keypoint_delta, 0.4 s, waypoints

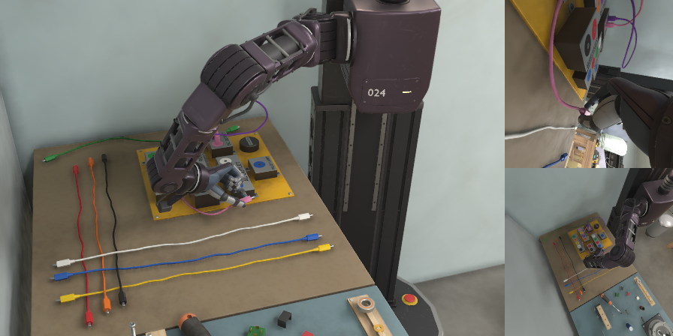R -29 782 1079, 77 63 -12, 17 -3 98, 5, tips 13 27 104, 13 52 105, 6 37 56, -8 35 50, -18 34 46. Base. Camera 829, -1 55 84, 100 1 0

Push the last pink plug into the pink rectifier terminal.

R499497500503498505501499496t499501500i500499500m499500503r500499503l500500502 B500500500
